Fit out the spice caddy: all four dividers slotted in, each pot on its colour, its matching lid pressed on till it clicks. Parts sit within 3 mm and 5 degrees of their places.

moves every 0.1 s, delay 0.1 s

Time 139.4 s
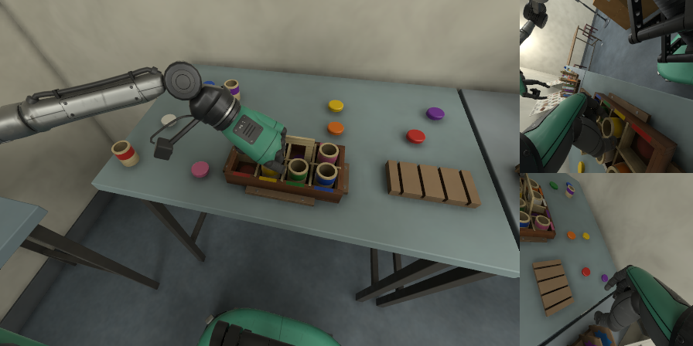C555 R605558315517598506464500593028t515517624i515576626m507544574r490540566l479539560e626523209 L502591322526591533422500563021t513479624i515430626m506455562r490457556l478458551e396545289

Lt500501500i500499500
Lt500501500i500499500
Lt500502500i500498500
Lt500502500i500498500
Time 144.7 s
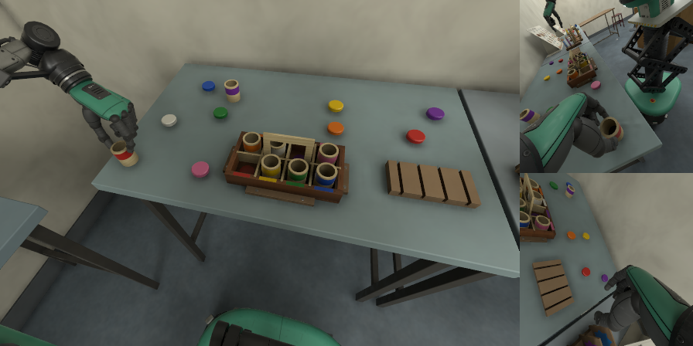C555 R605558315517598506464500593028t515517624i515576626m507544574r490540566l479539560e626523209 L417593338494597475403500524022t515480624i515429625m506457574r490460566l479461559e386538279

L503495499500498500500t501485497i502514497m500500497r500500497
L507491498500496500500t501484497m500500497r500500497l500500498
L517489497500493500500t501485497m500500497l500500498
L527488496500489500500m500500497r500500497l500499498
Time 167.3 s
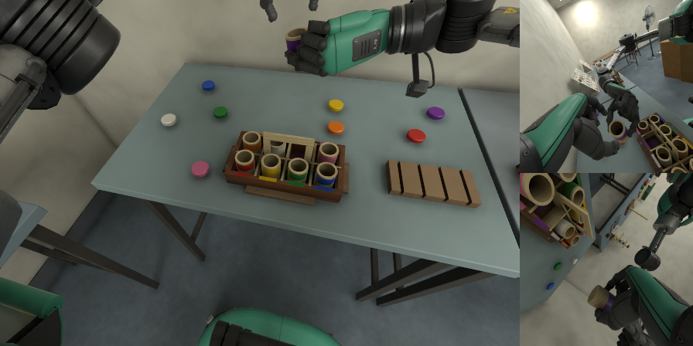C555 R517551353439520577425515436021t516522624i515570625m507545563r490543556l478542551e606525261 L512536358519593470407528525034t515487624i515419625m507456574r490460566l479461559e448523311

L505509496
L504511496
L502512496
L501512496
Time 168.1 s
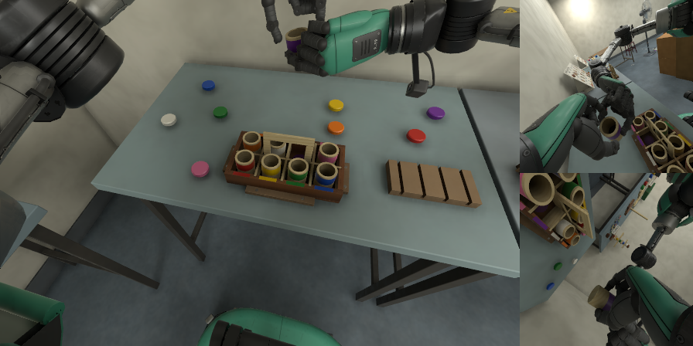C555 R517551353439520577425515436021t516522624i515570625m507545563r490543556l478542551e606525261 L515545355514594469407523527034t515487624i515419625m507456574r490460566l479461559e446527311

hold
hold
Rt500514497
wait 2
Lt500494500i500505500
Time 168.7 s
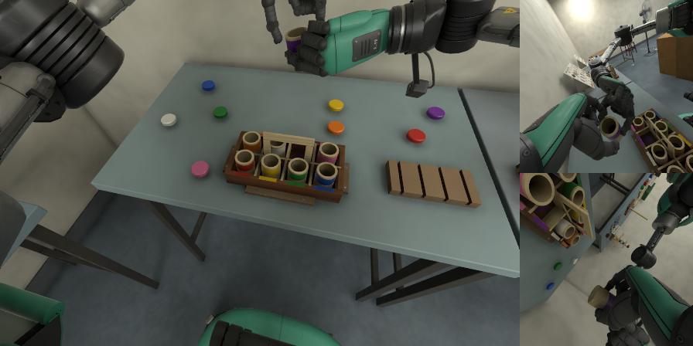C555 R517551353439520577425515436021t516522624i515570625m507545563r490543556l478542551e606525261 L515545355514594469406523527034t515487624i515419625m507456574r490460566l479461559e446527311

hold
Li500505500
Lt500496500i500505500
Lt500497500i500505500
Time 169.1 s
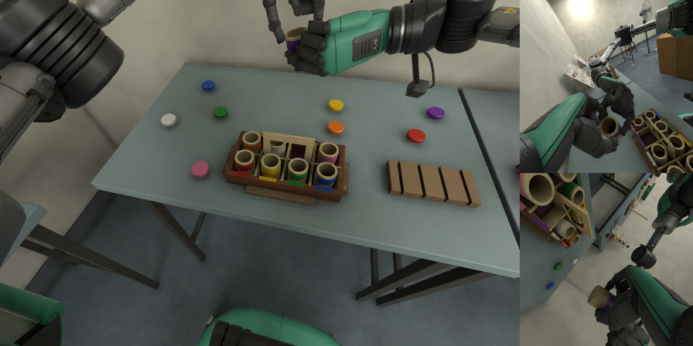C555 R517551353439520577425515436021t516522624i515570625m507545563r490543556l478542551e606525261 L515545355514594469406523527026t515482624i515425625m507456574r490460566l479461559e446527311

Lt500497500i500505500
Lt500496500i500505500
Lt500499500i500501500
Lt501494499i501506499m500500499r500500499l500500499
Lt501489498i502512497m500500497r500500497l501500497
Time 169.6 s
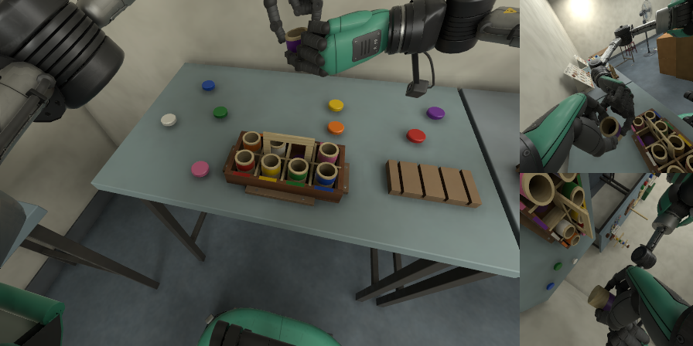C555 R517551353439520577425515436021t516522624i515570625m507545563r490543556l478542551e606525261 L515544355514594469407523527022t515479624i515428626m507456574r490460566l479461559e446527311

Lt501486497i502515496
Lm500500497r500500497l501499497
Lt501486497i501514497m500500497r500500497l501499497
Lm500500497
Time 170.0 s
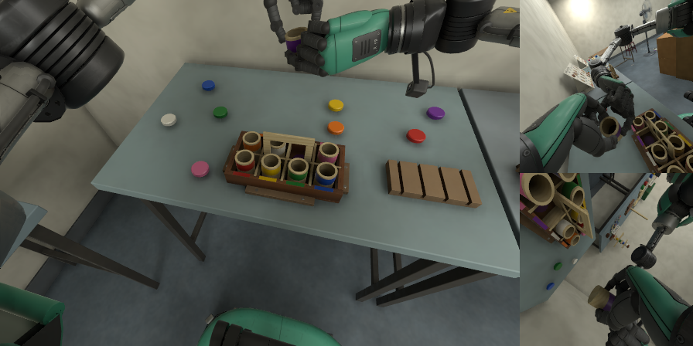C555 R517551353439520577425515436021t515522624i515570625m507545563r490543556l478542551e606525261 L515545355514594469406523527020t515478624i516430625m507456571r490460562l479460556e446527311

Lm500500497r500500497l500500498
hold
Lm500500497r500499497l500500498
Rt501507499i501493499
Rt501500500i500499500 Lm500500497r500499498l500499498
Rt500499500i500501500
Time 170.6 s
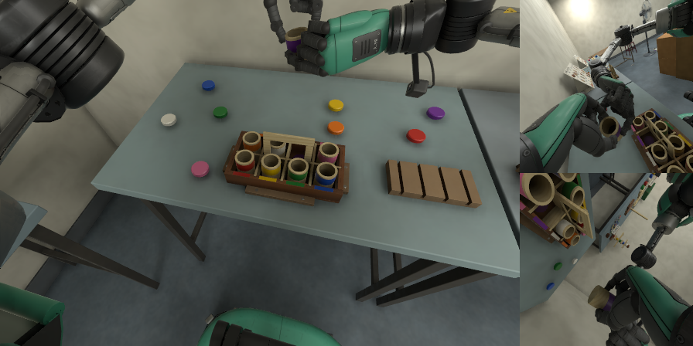C555 R517551353439520577425515436021t515522624i515571626m507545563r490543556l478542551e606525261 L515545355514594469407523527020t515478624i515429625m507456566r490459558l479460553e446527311

Rt500498500i500501500
Rt500498500i500502500 Lm500499498r500499499l500499499
Rt500497500i500503500
Rt500496500i500505500m500499504r500499504l500499503
Rt500498500m500499506 Lr499498499
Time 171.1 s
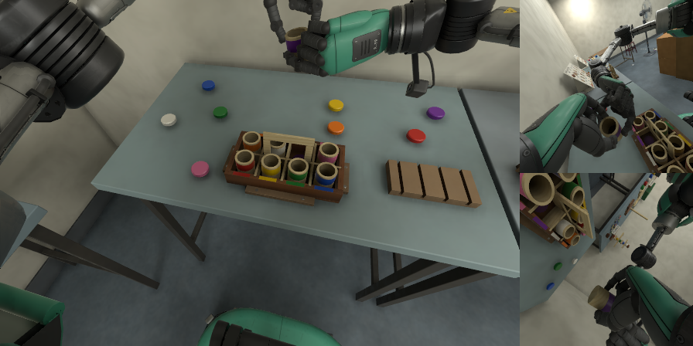C555 R517551353439520577425515436027t515518624i515574626m507545563r490543556l478542551e606525261 L515545355514594469406523527021t515478624i515430625m507455563r490458556l478458551e446527311

Rm500500506r500498507l501498506
Rm500500506l500499503
R501499497m500500506r500500504
R504498494r500500502l500500502
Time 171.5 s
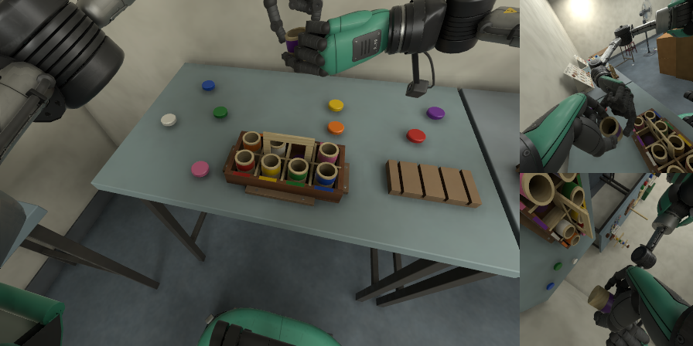C555 R517551353439520577425515436030t515516624i515578626m507544571r490541563l478540556e606525261 L515545355514594469406523527021t515478624i515430625m507455562r490457556l478458551e446527311

R507497491r500500502
R508497489
R509497488r500499502l500500502
R509497488
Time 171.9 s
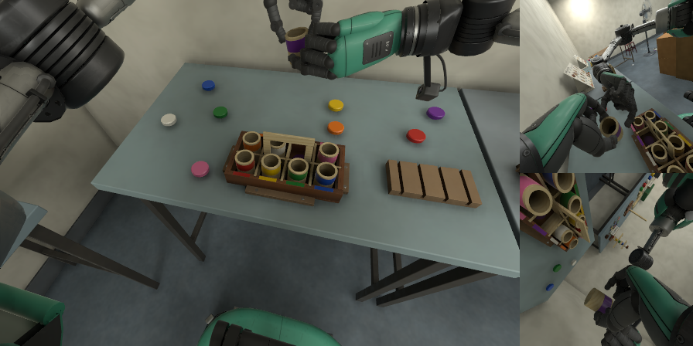C555 R520550349439520577425515436029t515516624i515578626m507544574r490541565l478539558e609524258 L515545355514594469406523527021t515478624i515430625m507455562r490457556l478458551e446527311

R509496488l501500501
R509496488
R508498491
hold
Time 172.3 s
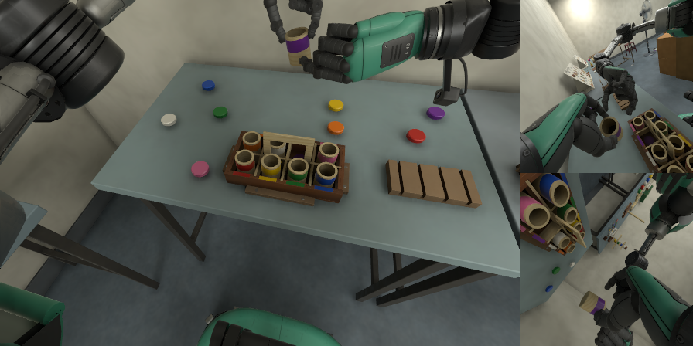C555 R524548343439520577425515436029t515516624i515578626m507544574r490540566l479539559e613523253 L515545355514594469407523527021t515478624i515430625m507455562r490457556l478458551e446527311

R500499499
hold
hold
hold
R503500498499502501500t500499500
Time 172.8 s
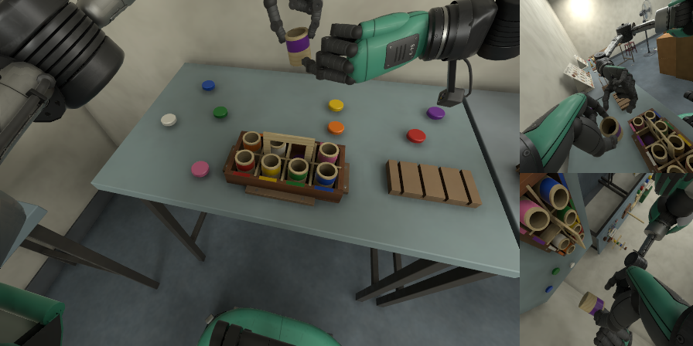C555 R524548343439520577425515436029t515516624i515578626m507544574r490540566l479539559e614523251 L515545355514594469406523527021t515478624i515430625m507455562r490457556l478458551e446527311

R507501497497504501500
R511501495495507502500
R515500494493510503500 L500501499500500501500
R518501492491512503500 L501505495500502501500
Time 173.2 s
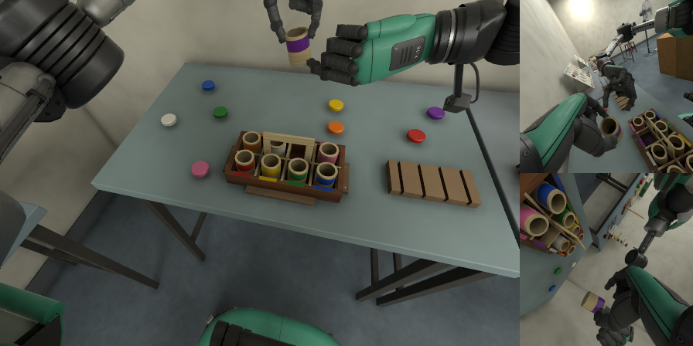C555 R527549342443522579421511440030t515516624i515578626m507544574r490540566l479539559e616523248 L515545355514594469406523527021t515478624i515430625m507455562r490457556l478458551e446527311

R521501491489513504500 L502510491501505502500
R522501491489514504500 L503519485502508504500e497506500
R522502491489514504500 L505526480503511505500e497508500
R521501491489514504500 L506529478503513505500
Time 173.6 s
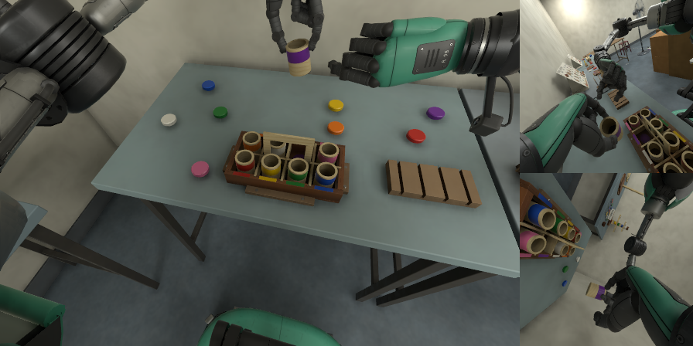C555 R536550339458532585410498456030t515516624i515578626m507544574r490540566l479539559e620521239 L515550352509595470408519534021t515478624i515430625m507455562r490457556l478458551e445529311

R521501491489514504500 L506531477503513505500
R521501492489514504500 L506530477503513505500
R522502492489514504500 L505531477502513505500
R522502492489514504500 L505532478503513506500
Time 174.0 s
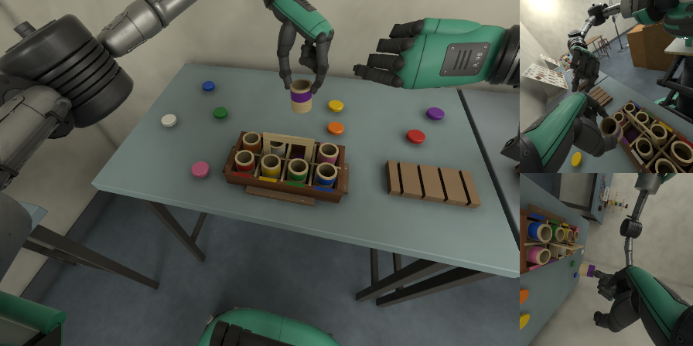C555 R546551335474544586403487477030t515516624i515578626m507544574r490540566l479539559e623518229 L517563342496597474415510552021t515478624i515430625m507455562r490457556l478458551e445535311

R522501492489515503500 L506532480503513506500
R521501492489515503500 L504529484502511504500e506507499
R521501493489514504500e499486484 L502523490502508503500
R521501493489514504500e499488484 L501514495
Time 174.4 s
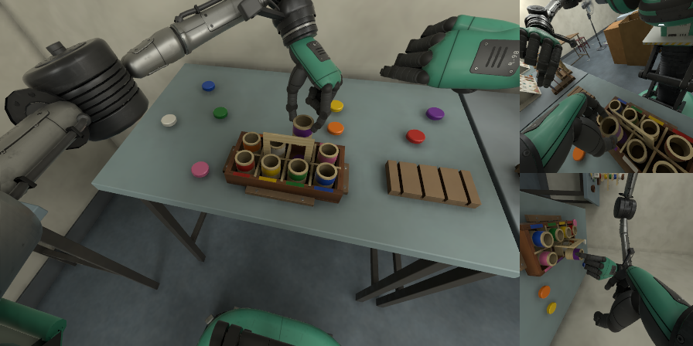C555 R557553331490556582402480502030t515516624i515578626m507544574r490540566l479539559e624512221 L519577334484597480426501567021t515478624i515430625m507455562r490457556l478458551e448540310

R521501492489514504500e499494486 L501507499
R521501492489514504500e502504485
R522502493489514504500e503510487
R523501494489515504500e502508489
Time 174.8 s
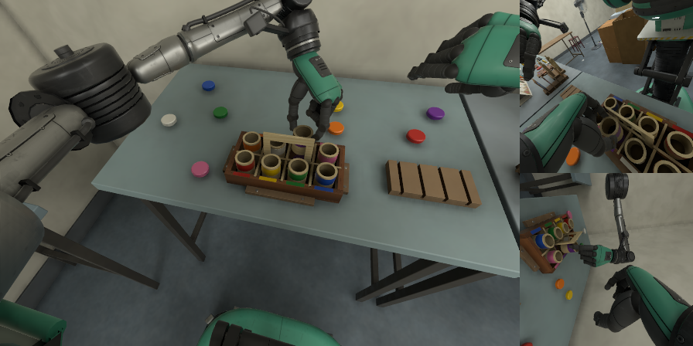C555 R566554328502569573406476525030t515516624i515578626m507544574r490540566l479539559e624511214 L519581333482597482428499569021t515478624i515430625m507455562r490457556l478458551e449541310

R522501494489515504500e502507489
R522501493488515504500e502507490
R523502493488515504500e501508494 Lt500486497
R523501494489515504500e501507495
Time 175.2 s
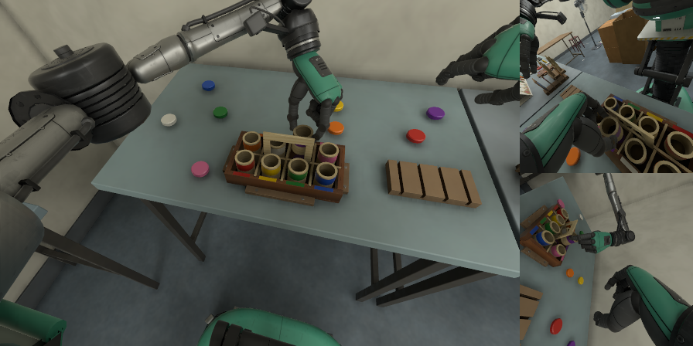C555 R577555324512580559416476549030t515516624i515578626m507544574r490540566l479539559e625515209 L519581333482597482428500569021t515478624i515430625m507455562r490457556l478458551e449541310

R522501494489514504500e501507497 L500500499
R522501493489514504500e501507497
R522502493489514504500e501506498
R523502494489514504500e501504500
